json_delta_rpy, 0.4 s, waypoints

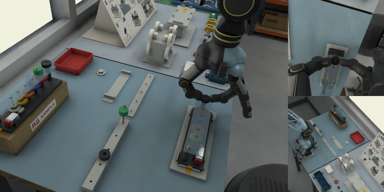R 529 58 66, 0 0 -100, -99 -12 0, 19, tips 0 -23 157, 30 107 170, 0 19 159, -30 107 170. Camera 595 589 502, 15 -74 -66, -96 -26 8

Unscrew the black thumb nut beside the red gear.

{"arm": {"position": {"x": -0.1, "y": 0.0, "z": -0.2}, "rotation": {"roll": 0.0, "pitch": 0.0, "yaw": 5.5}, "grip": 0.02, "thumb": {"thumb_x": 0.0, "thumb_y": 6.7, "thumb_z": -3.1}, "index": {"index_x": 0.0, "index_y": -8.0, "index_z": 5.0}, "middle": {"middle_x": 0.0, "middle_y": -11.0, "middle_z": -5.0}, "ring": {"ring_x": 0.0, "ring_y": -11.4, "ring_z": 5.6}}}
